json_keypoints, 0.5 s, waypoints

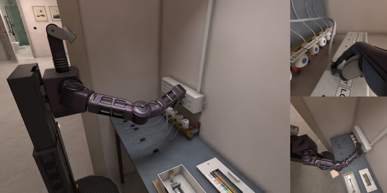R 683 -129 235, 67 6 -74, -8 100 0, 1, tips 13 30 104, 15 49 105, 5 37 53, -9 36 48, -18 35 43. Base. Camera 86 -904 746, 37 82 -44, 91 -42 -2
{"arm": {"points": [602.4, -135.7, 323.3, 683.9, -139.6, 234.7, 682.2, -118.5, 234.8], "thumb": [12.7, 29.6, 104.2], "index": [14.7, 49.4, 105.3], "middle": [5.4, 37.5, 53.4], "ring": [-8.6, 35.9, 47.6], "little": [-18.2, 34.8, 42.7]}, "base": [0.0, 0.0, 0.000]}

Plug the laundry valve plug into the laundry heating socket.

{"arm": {"points": [612.4, -134.8, 319.3, 694.6, -138.8, 231.4, 693.2, -118.8, 231.4], "thumb": [16.7, 60.6, 88.2], "index": [19.6, 19.4, 88.2], "middle": [5.4, 37.5, 52.3], "ring": [-9.0, 35.4, 47.1], "little": [-17.9, 34.8, 42.7]}, "base": [-0.1, 0.0, 0.000]}
